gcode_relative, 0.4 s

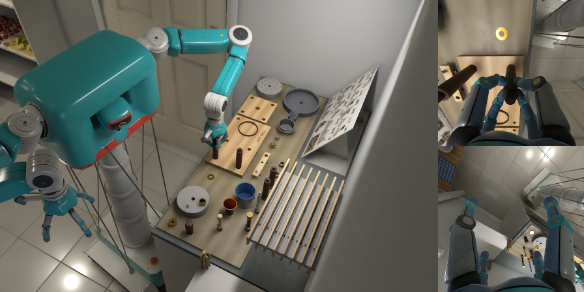R 328 -360 372, 0 0 -100, 0 100 0, 126, tips 0 -73 123, 72 0 123, 0 72 123, -72 0 123. L 336 254 122, 1 0 -100, -58 -82 0, 18, tips 0 15 122, 16 0 122, 0 -16 123, -16 0 122. Base. Camera 952 -543 1279, -39 52 -76, 79 61 1

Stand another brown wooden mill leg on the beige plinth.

T2 G91 G1 X-0.6 Y0.1 Z-1.7 A0.0 B0.0 C0.0 S24.9
T2 M100 (thumb) 0.0 18.0 7.8
T2 M100 (index) 25.5 0.0 12.8
T2 M100 (middle) 0.0 -25.8 12.8
T2 M100 (ring) -26.1 0.0 13.4
